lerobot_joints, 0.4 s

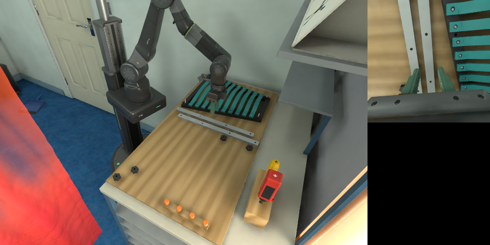R joints -25 35 88 0 56 7, 525 143 99, 0 0 -100, -30 95 0, 37. Torso joints 484. Base. Camera 1010 -538 745, -53 52 -67, 69 72 1
{"j1.pos": -24.8, "j2.pos": 35.4, "j3.pos": 88.2, "j4.pos": 0.1, "j5.pos": 56.4, "j6.pos": 7.0, "grip.pos": 34, "t1.pos": 483.9, "forward.pos": 0.0, "left.pos": 0.0, "turn_left.pos": 0.0}

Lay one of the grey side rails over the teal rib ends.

{"j1.pos": -24.8, "j2.pos": 39.7, "j3.pos": 90.1, "j4.pos": 0.1, "j5.pos": 50.2, "j6.pos": 7.0, "grip.pos": 34, "t1.pos": 483.9, "forward.pos": 0.0, "left.pos": -0.1, "turn_left.pos": 0.0}
